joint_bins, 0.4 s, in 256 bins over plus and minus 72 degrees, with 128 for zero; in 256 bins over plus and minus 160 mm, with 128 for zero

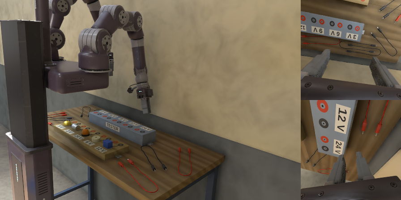R joints -19 49 31 83 -35 33 116, 418 -139 955, -7 -35 -93, 90 39 -21, 27. L joints -2 15 21 118 -1 26 3, 373 177 1125, 0 0 -100, 0 100 0, 94. Torso joints 891. Base. Camera -514 -1049 1348, 70 67 -25, 70 -71 5

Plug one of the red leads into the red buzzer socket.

115 142 136 107 114 130 176 74 128 128 128 128 128 128 128 255 128 128 128 128
